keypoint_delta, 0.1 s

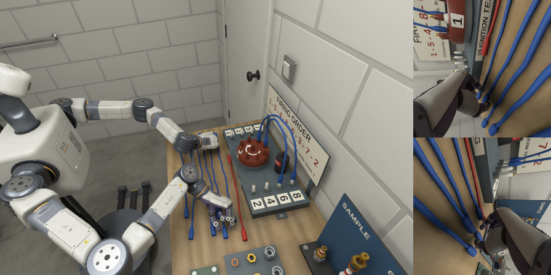R -11 740 352, 8 73 -68, 99 0 12, 13, tips 15 27 124, 15 67 125, 6 43 74, -10 40 66, -21 39 60. L -59 739 760, -7 73 68, -99 0 -11, 14, tips 15 -27 125, 15 -67 125, 7 -44 74, -10 -41 66, -21 -39 60. Base. Camera 1580, -7 67 74, 100 10 0

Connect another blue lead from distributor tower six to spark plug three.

R499506500500500501500500501t500500501i499500500m500500500r500500500l500500500 L500507500505500501496500499t500500500i500500500m500500500r500500499l500500500 B500500500
